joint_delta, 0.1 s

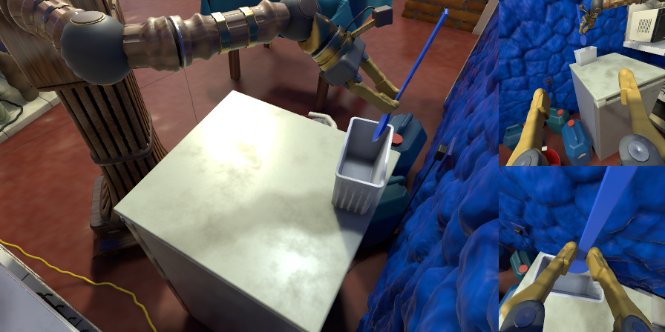R joints 101 65 76 78 -132 -53 64, 638 -584 244, 68 -46 -58, -56 -83 0, 15. L joints 124 38 22 140 108 -51 -16, 372 47 233, 40 -91 -7, -90 -41 14, 100. Torso joints 411. Camera 320 -968 623, 11 62 -78, 97 -22 -4

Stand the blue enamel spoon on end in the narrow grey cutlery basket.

R499501499501497502502497
